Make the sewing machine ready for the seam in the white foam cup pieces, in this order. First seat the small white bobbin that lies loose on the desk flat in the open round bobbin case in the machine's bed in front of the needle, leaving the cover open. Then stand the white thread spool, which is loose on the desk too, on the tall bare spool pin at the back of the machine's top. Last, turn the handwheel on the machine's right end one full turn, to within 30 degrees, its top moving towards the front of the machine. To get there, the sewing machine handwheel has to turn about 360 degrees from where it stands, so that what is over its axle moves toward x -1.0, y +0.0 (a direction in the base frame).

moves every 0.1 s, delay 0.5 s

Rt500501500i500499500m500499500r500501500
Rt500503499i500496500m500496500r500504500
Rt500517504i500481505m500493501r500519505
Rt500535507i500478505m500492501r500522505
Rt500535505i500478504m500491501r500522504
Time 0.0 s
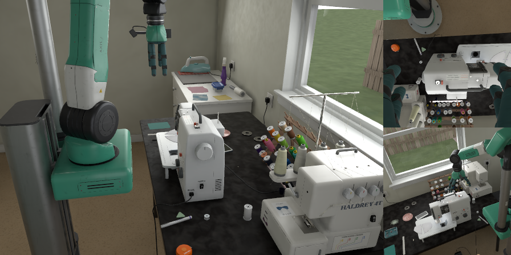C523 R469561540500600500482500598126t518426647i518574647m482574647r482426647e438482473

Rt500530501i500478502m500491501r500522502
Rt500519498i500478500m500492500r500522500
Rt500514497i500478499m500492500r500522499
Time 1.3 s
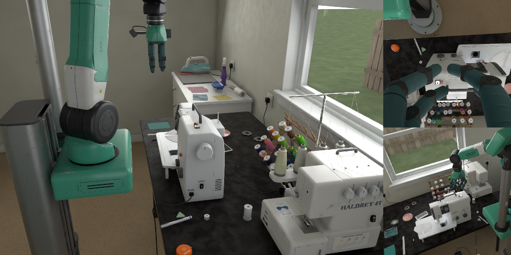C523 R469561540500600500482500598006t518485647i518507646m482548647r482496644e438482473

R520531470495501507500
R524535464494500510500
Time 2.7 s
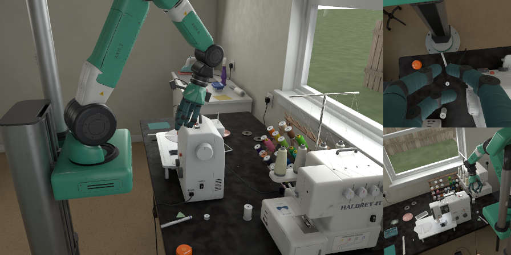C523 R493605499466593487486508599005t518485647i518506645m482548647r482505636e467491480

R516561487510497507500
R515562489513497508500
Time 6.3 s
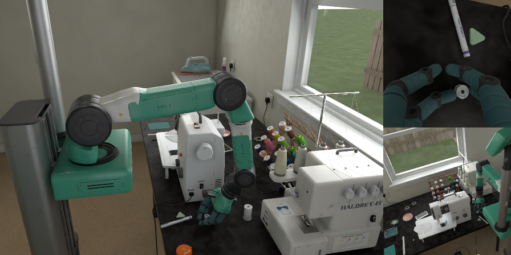C523 R511691490449585511479475594005t518485647i518506645m482541647r482505636e524564478

Rm500495499r500502500
R499499500
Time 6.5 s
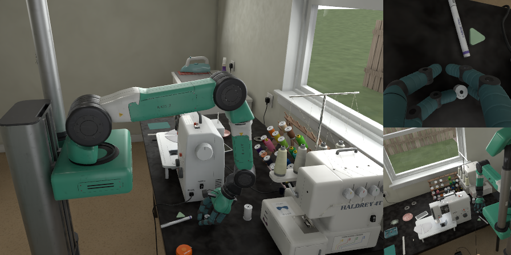C523 R511691490449585511479475594005t518485647i518506645m482538647r482505636e524564478

R495493502
R490485503500501500500
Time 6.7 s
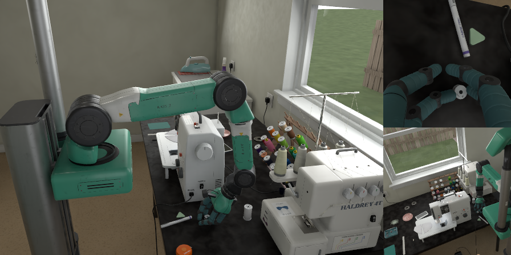C523 R511691490449585511479475594005t518485647i518506645m482536647r482505636e524564478

R480478506499502500500
R468475509499503501500
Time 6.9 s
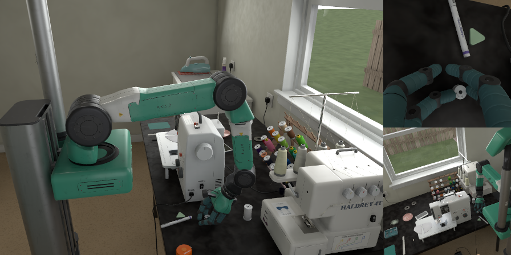C523 R511691490449585511479475594005t518485647i518506645m482536647r482505636e524564478

R457472512498504501500
R449468513497505502500
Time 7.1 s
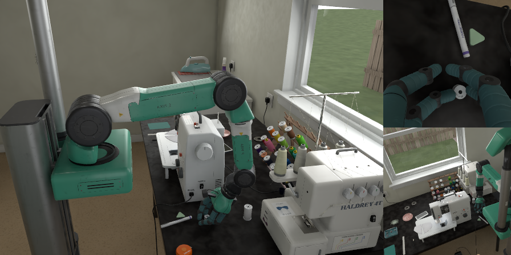C523 R511691490449585511479475594005t518485647i518506645m482536647r482504637e524564478

R446466514497506502500
R446466514497507501500
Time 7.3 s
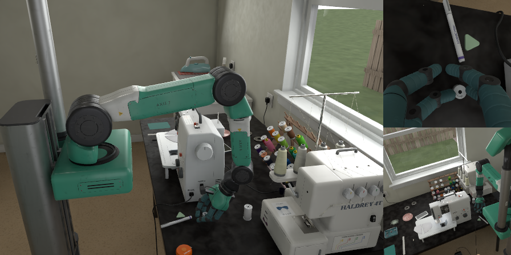C523 R509688490449585512479475595005t518485647i518506645m482535646r482504637e523561479

R448465518497508500500
R453465523498509500500
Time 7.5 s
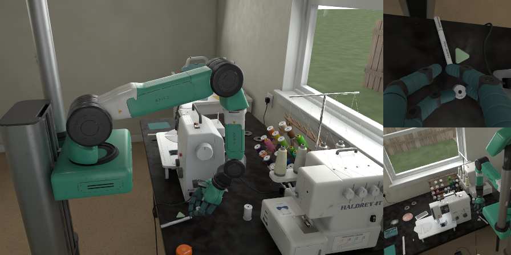C523 R501681493449585512482476595005t518485647i518506645m482535646r482504637e521555481

R462467533500511498500
R472470542502513496500
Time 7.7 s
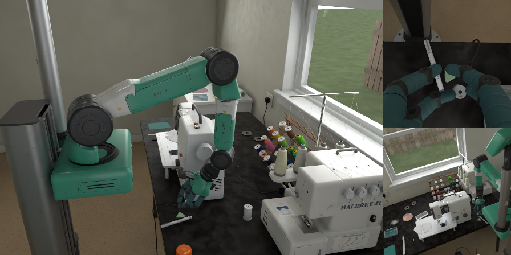C523 R493676495449585512485477596005t518485647i518506645m482535646r482504637e518548485

R482475551503516495500
R490480558503518495500
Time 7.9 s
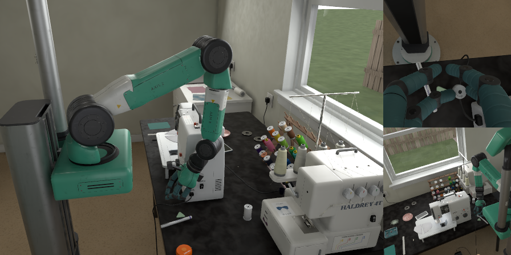C523 R479668499449585513491480598005t518485647i518506645m482535646r482504637e513540490

R494485561501520496500
R494488561498521498500
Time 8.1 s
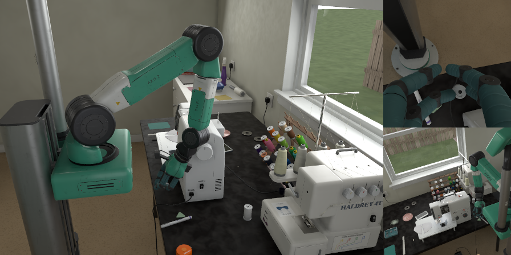C523 R472662502451586514496481598005t518485647i518506645m482535646r482504637e507533496

R493492554495521500500
R492496545493519502500
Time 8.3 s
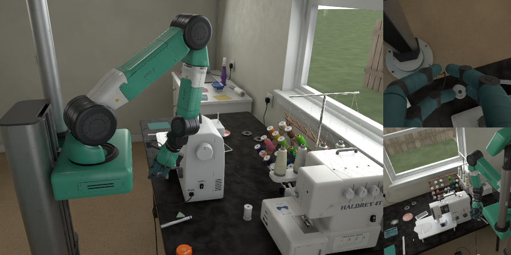C523 R466656511455587519504481598005t518485647i518506645m482535646r482504637e498525502

R493499538492518502500
R493500534492518501500
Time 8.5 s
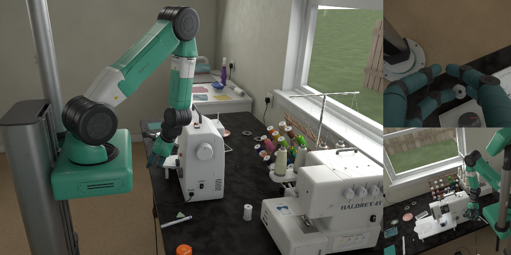C523 R463651526463589527518479596005t518485647i518506645m482535646r482504637e489520508

R493501531492518500500
R494502529492517499500
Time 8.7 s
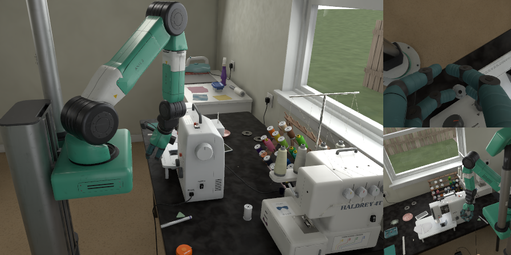C523 R462649535467590529529480594005t518485647i518506645m482535646r482504637e480517514

R496503529493518497500
R497503528495519496500
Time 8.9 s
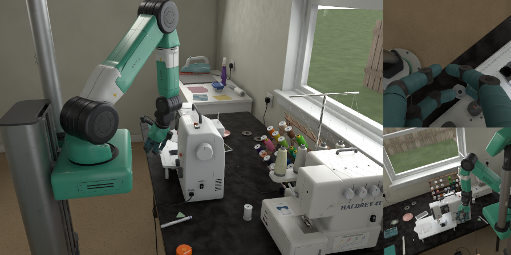C523 R460648547470591528544487589005t518485647i518506645m482535646r482504637e473516518

R498502528497519496500
R499502529498520495500
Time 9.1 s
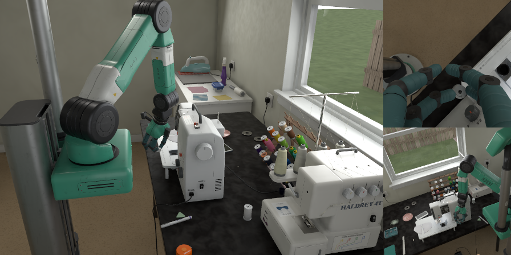C523 R458648553474593526555492583005t518485647i518506645m482535646r482504637e468516521

R500502528499519495500
R500502527501518495500
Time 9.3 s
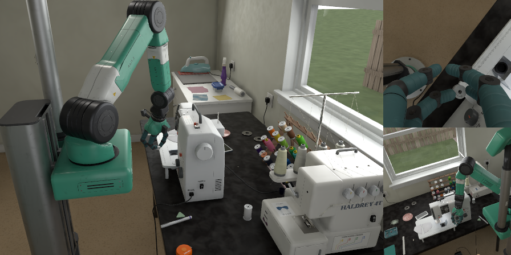C523 R457649559478595524565496576005t518485647i518506645m482535646r482504637e463517524

R502502527503519495500
R503503529505521495500
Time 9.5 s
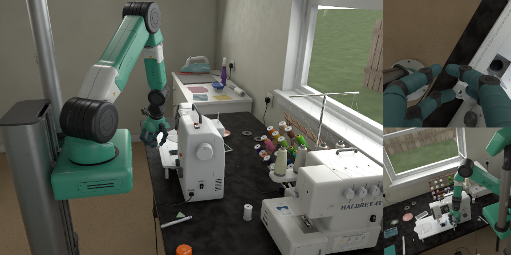C523 R457649564482596523572497569005t518485647i518506645m482535646r482504637e459518527

R504504530506522494500
R505505529508522494500
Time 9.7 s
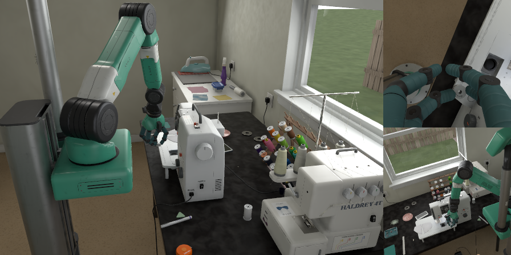C523 R457650569488597523581496559005t518485647i518506645m482535646r482504637e455519529

R509508525511522494500e488515512
R513513520513522495500
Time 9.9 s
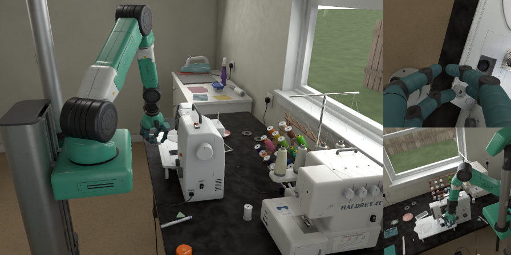C523 R457651576497597525589491545005t518485647i518506645m482535646r482504637e452520531

R518519518515522495500
R521530513514521496500
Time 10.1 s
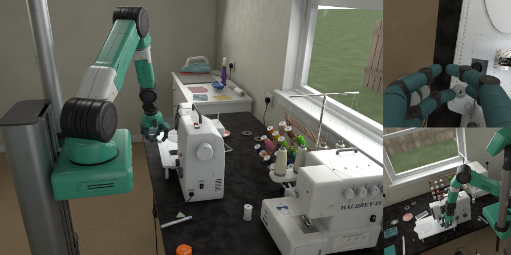C523 R458652583504596529594487530005t518485647i518506645m482535646r482504637e449522534

R520524506509513497500
R517517500504507498500
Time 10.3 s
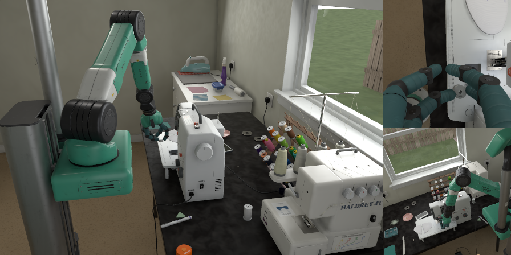C523 R460653588513594532597482514005t518485647i518506645m482535646r482504637e446525536

R511511499
R504505500500501499500
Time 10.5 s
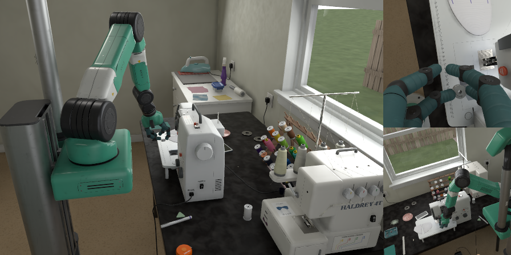C523 R463654591521591536597477501005t518485647i518506645m482535646r482504637e445526538

hold
hold
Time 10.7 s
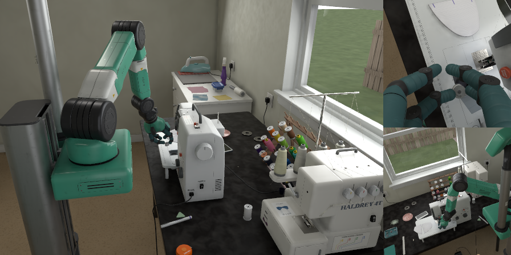C523 R467660594529587541596476485005t518485647i518506645m482535646r482504637e445534542

R500500500
R502502500
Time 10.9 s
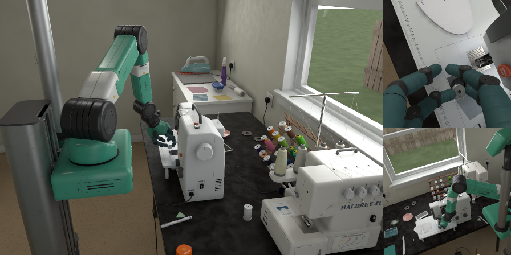C523 R471663594531585542595475481005t518485647i518506645m482535646r482504637e446538543

R503504500
R505507500
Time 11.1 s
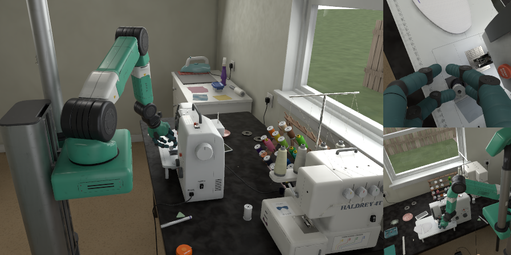C523 R471664594531585542595475481005t518485647i518506645m482535646r482504637e447539544

R506509501
R506510501
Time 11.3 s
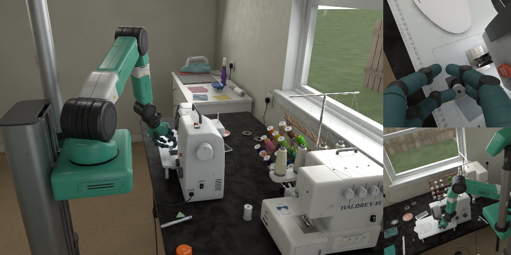C523 R471664594532585542595474481005t518485647i518506645m482535646r482504637e447539544

R504510500
R502508500
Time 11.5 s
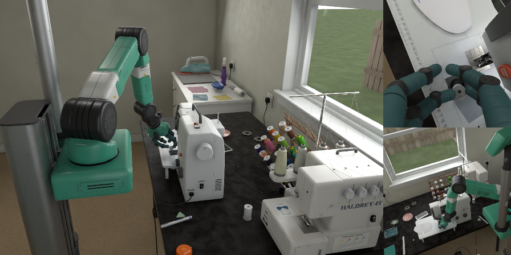C523 R471665594532585541595474481005t518485647i518506645m482535646r482504637e447539544

R501506500
hold
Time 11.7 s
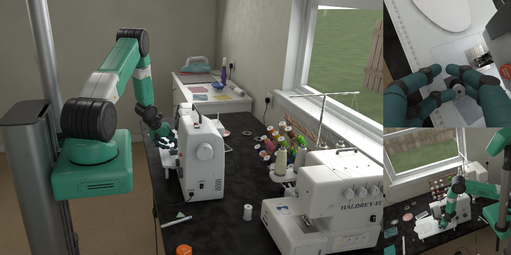C523 R473666594532585541595474481005t518485647i518506645m482535646r482504637e448540544

hold
R500500500
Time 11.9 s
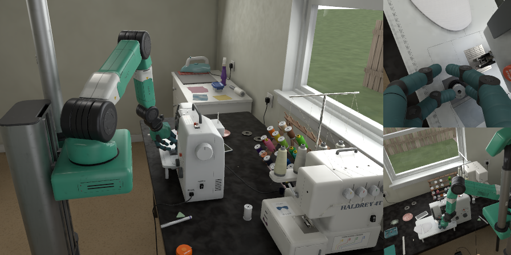C523 R473668594532585541595474481005t518485647i518506645m482535646r482504637e449542545

hold
hold
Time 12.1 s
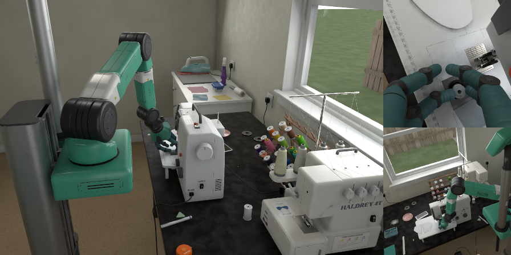C523 R474670594532585541595474481005t518485647i518506645m482535646r482504637e449544546

Rm500505500r500501500
Rr500501500
